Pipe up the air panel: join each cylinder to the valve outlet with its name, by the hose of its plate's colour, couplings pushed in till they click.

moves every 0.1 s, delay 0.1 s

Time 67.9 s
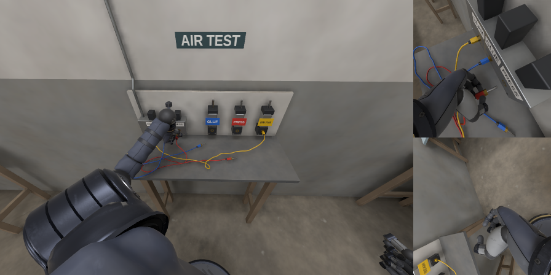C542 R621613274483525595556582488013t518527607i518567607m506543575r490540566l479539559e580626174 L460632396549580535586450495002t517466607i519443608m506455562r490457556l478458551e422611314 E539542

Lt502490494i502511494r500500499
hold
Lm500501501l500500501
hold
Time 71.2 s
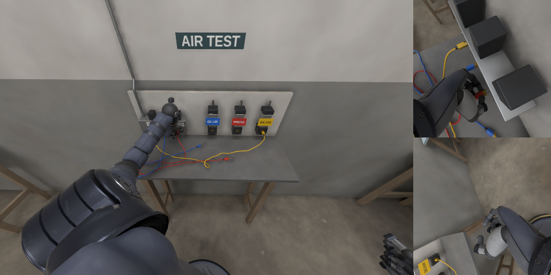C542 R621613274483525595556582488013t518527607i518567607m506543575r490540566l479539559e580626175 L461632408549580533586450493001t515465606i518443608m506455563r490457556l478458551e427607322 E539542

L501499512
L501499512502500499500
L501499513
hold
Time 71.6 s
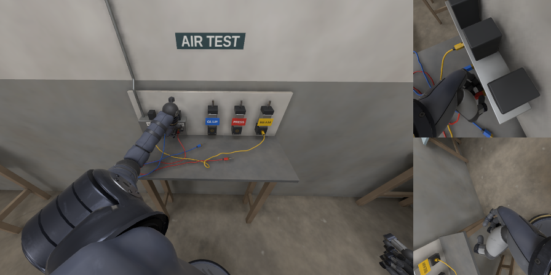C541 R621613274483525595556582488013t518527607i518567607m506543575r490540566l479539559e580626176 L461632410549580534586450493001t515465606i518443608m506455563r490457556l478458551e427607324 E539542

hold
L500499505t506478486i505523483
L500499499t503489495i503512494
L499499498t499500500i500501500
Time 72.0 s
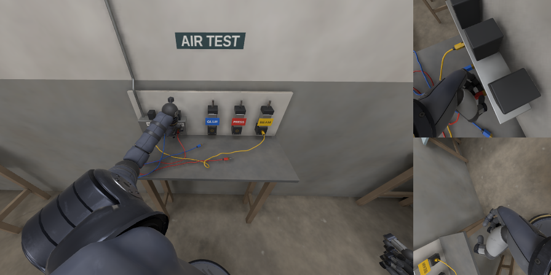C542 R621613274483525595556582488013t518527607i518567607m506543575r490540566l479539559e580626174 L460632408549580535586450493002t516465606i521442609m506455563r490457556l478458551e426608321 E539542

L499498499t499502500i498499500
Lt498503500i495498499
L500499499t499504500i498497499
Lt500507499i499492498m500501504r500501502l500501501
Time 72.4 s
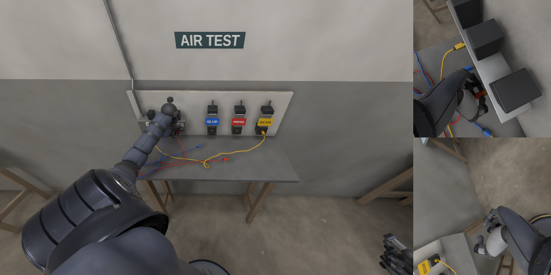C542 R621613274483525595556582488013t518527607i518567607m506543575r490540566l479539559e580626174 L460631407550580535586450493007t515469607i518439609m506455563r490457556l478458551e426608320 E539542

Lt501504499i499492498m500502507r500500504l501502505
Lt502501500i499496500m500502507r500501504l500501504
Lm500500506r500503504l501502504
L498496495500501501500i500501500m500499505r500503504l500501504
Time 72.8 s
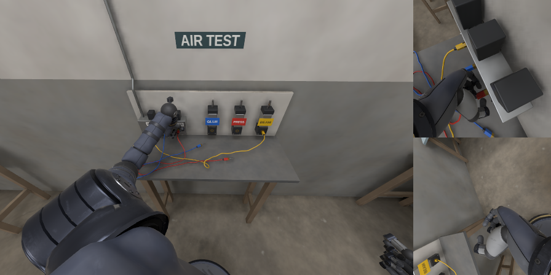C542 R621613274483525595556582488013t518527607i518567607m506543575r490540566l479539559e580626174 L460631407550580535586450492013t516473607i517432608m506457571r490459561l478460555e426608320 E539542

L494489486501502501500t501500500r500501505l501500504
L500485479502508502500
L517482476504517505500r500500502
L533487477506522507500l500500501e491497496
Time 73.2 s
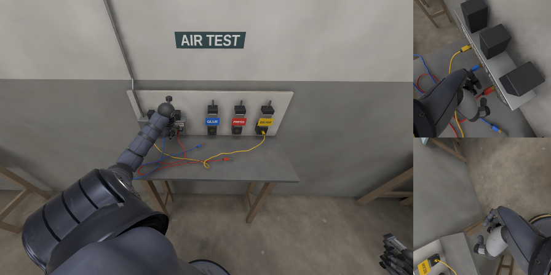C542 R621613274483525595556582488013t518527607i518567607m506543575r490540566l479539559e580626174 L462625399551580531586454479013t517473607i517433607m506456574r490460565l479461559e421608317 E539542

L544496480507524508500
L548504480507526508500
L549508478507526508500
L548512475507525508500
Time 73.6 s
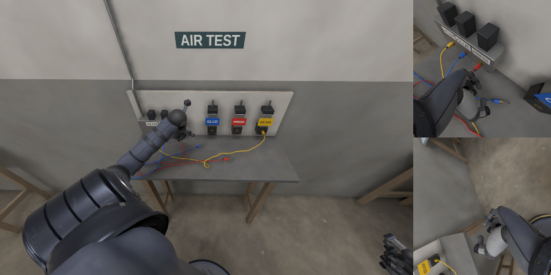C542 R621613274483525595556582488013t518527607i518567607m506543575r490540566l479539559e580626174 L482626389550584520576469443013t517473606i517433607m506456574r490460566l479461560e421608316 E539542

L548514473507525507500e505503500
L549514472507526507500e507503502
L548512473507525507500e511504503
L547510473507525507500e514505505
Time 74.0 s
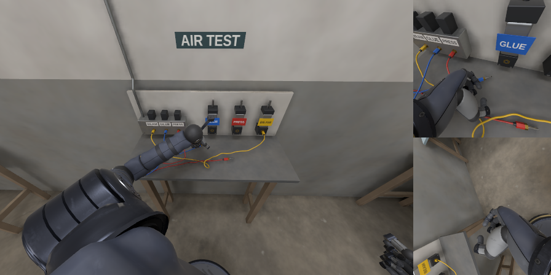C542 R621613274483525595556582488013t518527607i518567607m506543575r490540566l479539559e580626174 L504632377546588511551485415013t517473606i517433607m506456574r490460566l479461560e425610317 E539542

L545507474507526508500
L539509478506523507500
L530515484505518505500
L519519491504513504500
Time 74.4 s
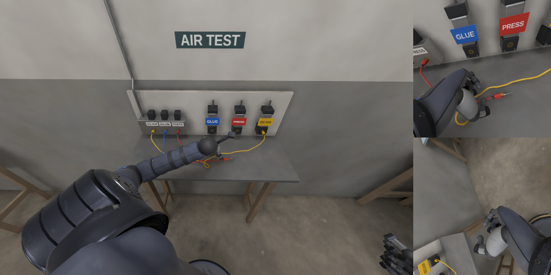C542 R621613274483525595556582488013t518527607i518567607m506543575r490540566l479539559e580626174 L521637367538592506520498402013t517473606i517433607m506456574r490460566l479461560e431612319 E539542

L509519497502508502500
L502513500501504501500
L500506500
L500501500
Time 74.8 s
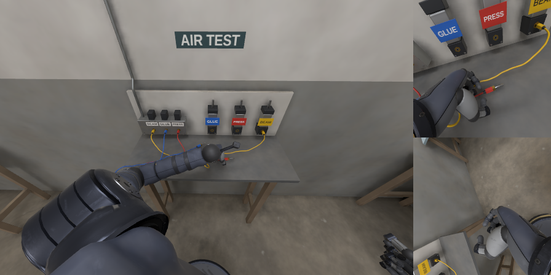C542 R621613274483525595556582488013t518527607i518567607m506543575r490540566l479539559e580626174 L523643366536593505512500401013t517473606i517433607m506456574r490460566l479461560e432613318 E539542

hold
hold
L505503501
L511507502499500499500
L513510502
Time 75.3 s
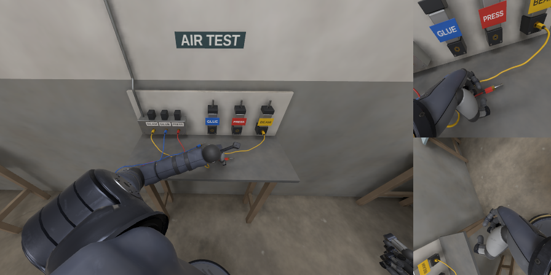C542 R621613274483525595556582488013t518527607i518567607m506543575r490540566l479539559e580626174 L525644366537593505512500401013t517473606i517433607m506456574r490460566l479461560e434614318 E539542

L511510503500499499500
L505508505
L500506507
L499506507
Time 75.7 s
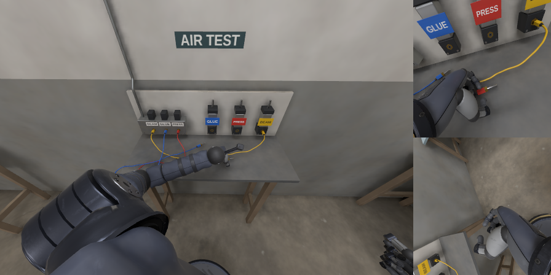C542 R621613274483525595556582488013t518527607i518567607m506543575r490540566l479539559e580626174 L528648368538593504513499401013t517473606i517433607m506456574r490460566l479461560e436616317 E539542

L499507505e499498502
L499509502i500500501
L500507501
L500506499
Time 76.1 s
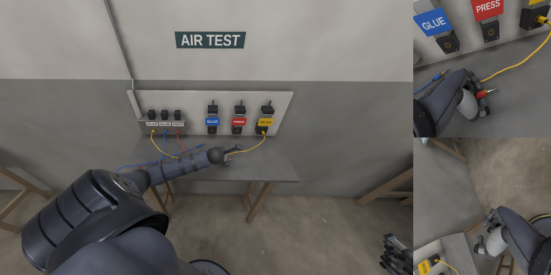C542 R621613274483525595556582488013t518527607i518567607m506543575r490540566l479539559e580626174 L528651370538592505513500401013t517473606i517433607m506456574r490460566l479461560e436615317 E539542

L500504499
L500503499m500500501
hold
hold
Lt500495500i500505500
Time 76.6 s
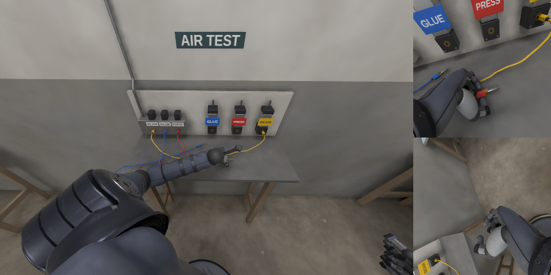C542 R621613274483525595556582488013t518527607i518567607m506543575r490540566l479539559e580626174 L528651370538592505513500401012t518472606i518433607m506456574r490460566l479461560e436616317 E539542

hold
hold
L500503500i501504500
Li500504500
Lt499504501i500504501
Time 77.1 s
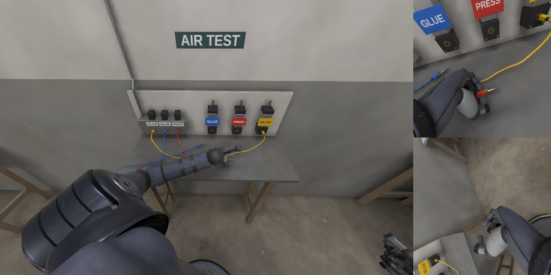C542 R621613274483525595556582488013t518527607i518567607m506543575r490540566l479539559e580626174 L528651370538592505513500401005t518468606i518439607m507456574r490460566l479461560e436616317 E539542

Lt500498499i501504499
Lt501488495i502511494m500500497r500499498l500500498
Lt502479489i504518488r500500497
Lt502478487i504519487m500500497l501500497
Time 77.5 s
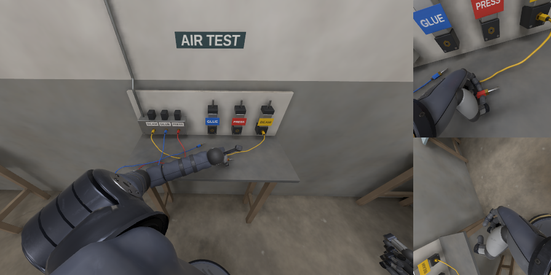C542 R621613274483525595556582488013t518527607i518567607m506543575r490540566l479539559e580626174 L528651370538592505513500401002t518467605i519442606m507456572r490460564l479461558e436616317 E539542

L500497500t502478488i504518489m500500497r500500497
L500487501499499499500i504518489m500500497r500500497l501499498
L500476503498497497500t502480489i503517490m500500497r500500497l500500498
L501469504497493496500t502484491i503515492m500500497r500500497l500500498
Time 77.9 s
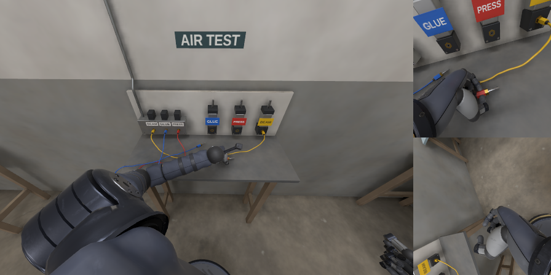C542 R621613274483525595556582488013t518527607i518567607m506543575r490540566l479539559e580626174 L528646370540592504515498401001t518466606i519442607m507456568r491460561l479460555e437615318 E539542

L504473506494487493500t501488494i502511495m500500497l500500498
L508484510490481490500t501490495i501510496m500500497r500499497l500499498e522505502
L510494512488478489500m500500497l500499498e527507500
L510497514488476488500l500499498e530508498
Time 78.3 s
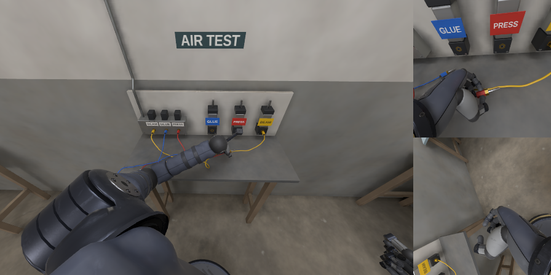C542 R621613274483525595556582488013t518527607i518567607m506543575r490540566l479539559e580626174 L532638375553585504543478412002t517466607i518443607m507456564r491459557l479459552e446617319 E539542

L511497514488476488500t502489494m500499498r499499499e531507498
L512495513488477488500
L514493513488477488500
L515493514488476488500r500498499l500499499
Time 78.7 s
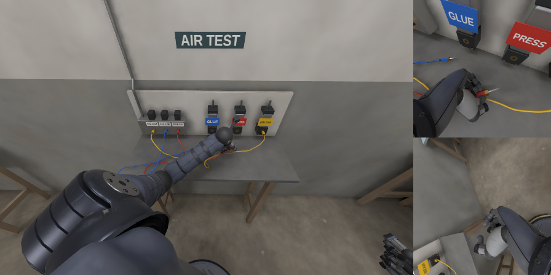C542 R621613274483525595556582488013t518527607i518567607m506543575r490540566l479539559e580626174 L537636381564576509562456435002t517466607i518443607m507455562r490459556l478459551e460619318 E539542

L515493514488476488500
L514493514488476488500
L513493513488477488500
L513493512488477488500e528491503
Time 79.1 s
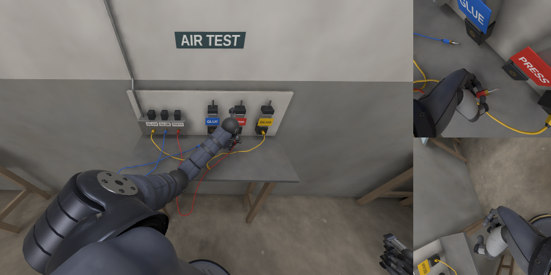C542 R621613274483525595556582488013t518527607i518567607m506543575r490540566l479539559e580626174 L544632387572566521569434470002t517466607i518443607m507455562r490457556l478458551e475618318 E539542

L512495511489478490500e520490506
L509497511491482491500e511489509
L506499511493486493500e507492506
L502500510495490495500
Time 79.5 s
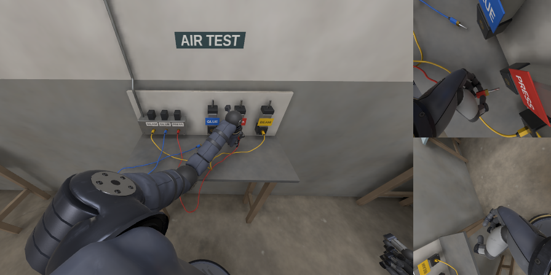C542 R621613274483525595556582488013t518527607i518567607m506543575r490540566l479539559e580626174 L548631393573560532564423499002t517466607i518443607m507455562r490457556l478458551e482613321 E539542

L500501506497494497500
L500500503
hold
hold
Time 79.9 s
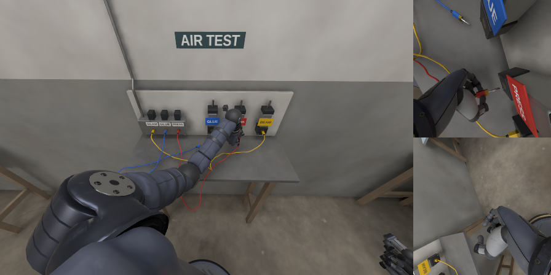C542 R621613274483525595556582488013t518527607i518567607m506543575r490540566l479539559e580626174 L549631394573559535561421505002t517466607i518443607m507455562r490457556l478458551e483612321 E539542

hold
hold
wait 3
L499500503501497500500
L499500505501496500500
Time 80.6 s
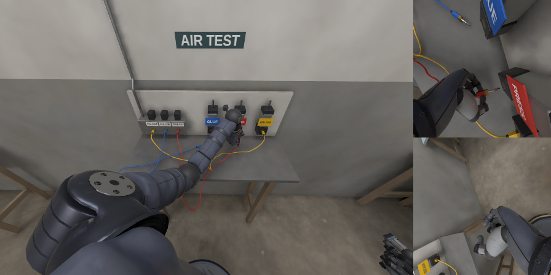C542 R621613274483525595556582488013t518527607i518567607m506543575r490540566l479539559e580626174 L548631395572559536561421505002t517466607i518443607m507455562r490457556l478458551e483613321 E539542

L500500505501496500500
L500500505
L500500505
L500499505
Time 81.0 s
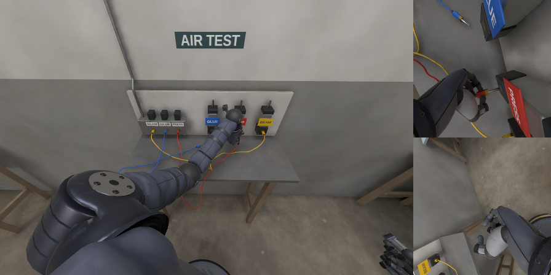C542 R621613274483525595556582488013t518527607i518567607m506543575r490540566l479539559e580626174 L548631397571558539561421507002t517466607i518443607m507455562r490457556l478458551e484612322 E539542

L500499505
L500499506
L500500506
L500500505
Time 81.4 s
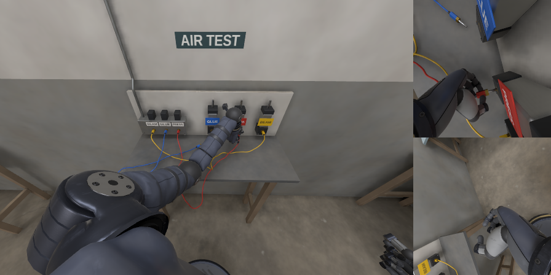C542 R621613274483525595556582488013t518527607i518567607m506543575r490540566l479539559e580626174 L548631400571558539561421507002t517466607i518443607m507455562r490457556l478458551e484610323 E539542

hold
Lt502487493i502511494
Lt503485492i503513493
Lt503483490i503515491
Lt503478487i504519488
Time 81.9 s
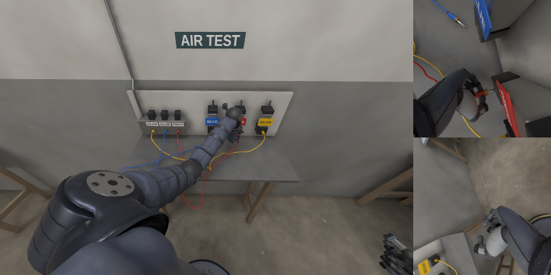C542 R621613274483525595556582488013t518527607i518567607m506543575r490540566l479539559e580626174 L548631400571558539561421507002t517466606i518443607m507455562r490457556l478458551e485610324 E539542

L500499503t504475484i505522485
L500499505t504474482i505523483
L501499507
L501499509
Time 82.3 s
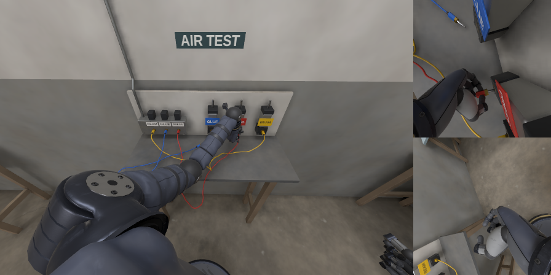C542 R621613274483525595556582488013t518527607i518567607m506543575r490540566l479539559e580626174 L549631401571559539561421507001t516465606i519442607m507455562r490457556l478458551e485609325 E539542

L501498509
L501498508
L501497509
L500497510
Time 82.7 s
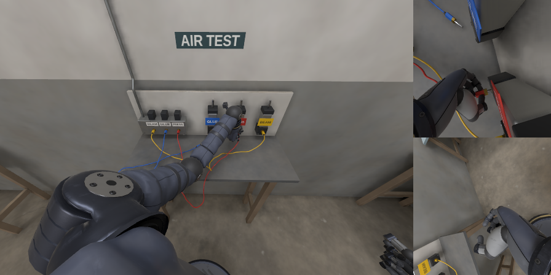C542 R621613274483525595556582488013t518527607i518567607m506543575r490540566l479539559e580626175 L549631404571559539561421507000t516464605i518442607m507455562r490457556l478458551e486607326 E539542

L500498512
L500498513501500499500
L500498514
L500498513
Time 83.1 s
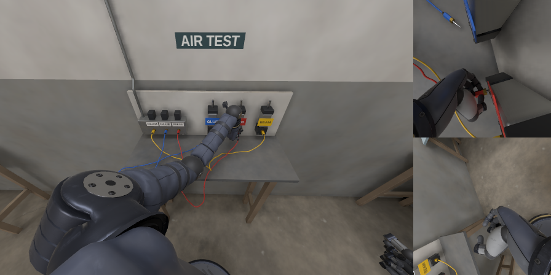C542 R621613274483525595556582488013t518527607i518567607m506543575r490540566l479539559e580626174 L549631406571558539561421507000t514463605i518442608m507455562r490457556l478458551e487606327 E539542

L500498512501500499500
L500498511
hold
L500498511
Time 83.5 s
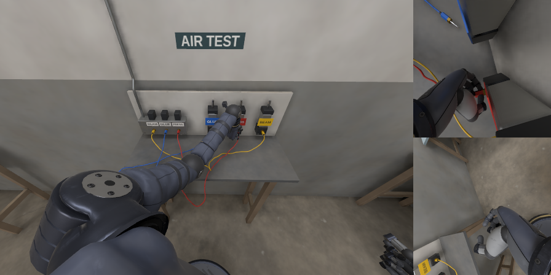C542 R621613274483525595556582488013t518527607i518567607m506543575r490540566l479539559e580626175 L549631407571558539560421508000t514463604i518441607m507455562r490457556l478458551e487605328 E539542

hold
hold
L499498504t505483491i504519489
L498498499t501495498i501506498
L498498498t500501500i500500499
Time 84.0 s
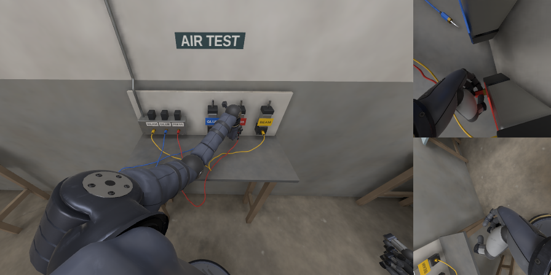C542 R621613274483525595556582488013t518527607i518567607m506543575r490540566l479539559e580626174 L549631406571557540560420507001t514464605i518441608m507455562r490457556l478458551e486606326 E539542

L498499498t500502499i500498499
L498499498t500502499i500498499
L498499498t500504499i500497499m500500501
Lt501507501i499494500m500501505r500501502l500501501
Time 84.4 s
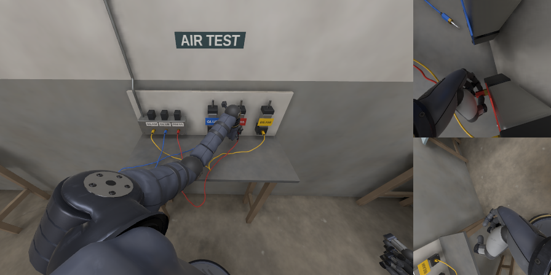C542 R621613274483525595556582488013t518527607i518567607m506543575r490540566l479539559e580626174 L548630405572557540560420507006t514467605i518438608m507455563r490457556l478458551e486607326 E539542

Lt502506501m500502507r500502506l501502505
L499499499t503503501i500497500m500502508r500502504l500502504
L494495490501501501500m500500506r500501506l501502506
L487491482502503503500m500499504r500501505
